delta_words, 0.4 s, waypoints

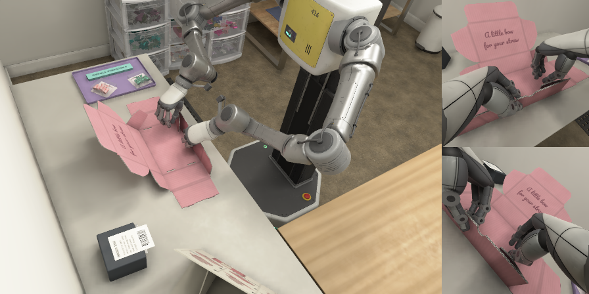R -78 1043 1023, -7 99 -10, -68 -12 -73, 9, tips 16 38 134, 25 63 136, 7 63 135, -11 64 132. L 8 1042 952, -13 87 48, 91 -9 41, 0, tips 17 -40 134, 25 -53 134, 7 -54 133, -11 -54 130. Base. Camera 1095, 8 75 66, 99 -11 0

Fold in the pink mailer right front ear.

R left 48 up 5 away 52 tipnear 14 cw 2 tipleft 1 open 35t496480499i500517500m500517500r500517500 L down 11 near 1 tipnear 1 open 1t504468486i496513494m499505498r500501499 B500500500
